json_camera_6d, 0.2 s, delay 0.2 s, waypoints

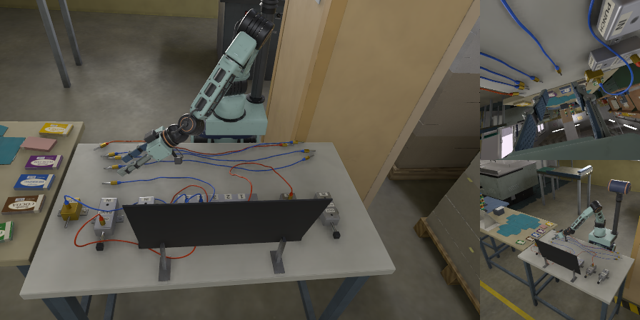R -391 14 1093, -85 45 29, 8 65 -76, 58. Base. Camera 1809, 9 -73 -68
{"arm": {"position": [-0.391, 0.014, 1.093], "rotation": [0.527, 0.616, 0.586, 0.083, 0.648, -0.757], "gripper": 0.058}, "base": [0.000, 0.000, 0.000]}

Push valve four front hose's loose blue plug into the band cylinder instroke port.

{"arm": {"position": [-0.392, 0.028, 1.106], "rotation": [0.492, 0.592, 0.638, 0.123, 0.678, -0.725], "gripper": 0.058}, "base": [0.000, 0.000, 0.000]}
